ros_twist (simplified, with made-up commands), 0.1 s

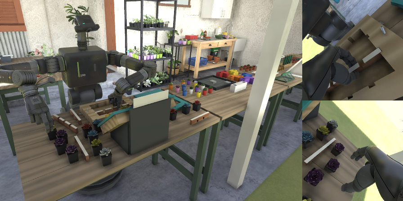R 538 -373 158, 0 0 -100, 99 13 0, 79, tips 15 -1 124, 24 91 126, 6 95 125, -10 40 66, -21 39 59. L 342 80 39, -2 -5 -100, 100 -3 -2, 12, tips 16 -34 124, 24 -61 125, 7 -61 124, -10 -43 56, -22 -42 51. Base. Camera 1403 -457 627, -72 56 -41, 60 80 3

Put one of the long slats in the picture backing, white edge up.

right_twist: {linear: {x: -0.072, y: 0.052, z: -0.028}, angular: {x: 0.00, y: 0.01, z: 0.67}}
right_gripper: {position: 0.058}
right_thumb: {thumb_x: 0.000, thumb_y: 0.036, thumb_z: 0.001}
right_index: {index_x: -0.002, index_y: -0.039, index_z: 0.001}
right_middle: {middle_x: 0.000, middle_y: -0.041, middle_z: 0.000}
right_ring: {ring_x: 0.000, ring_y: 0.000, ring_z: 0.000}
right_little: {little_x: 0.000, little_y: 0.000, little_z: 0.000}
left_twist: {linear: {x: -0.001, y: 0.001, z: 0.091}, angular: {x: 0.01, y: 0.01, z: 0.08}}
left_gripper: {position: 0.016}
left_thumb: {thumb_x: 0.000, thumb_y: 0.000, thumb_z: 0.000}
left_index: {index_x: 0.000, index_y: 0.000, index_z: 0.000}
left_middle: {middle_x: 0.000, middle_y: 0.000, middle_z: 0.000}
left_ring: {ring_x: 0.000, ring_y: 0.000, ring_z: 0.000}
left_little: {little_x: 0.000, little_y: 0.000, little_z: 0.000}
cmd_vel: {linear: {x: 0.000, y: 0.000}, angular: {z: 0.00}}
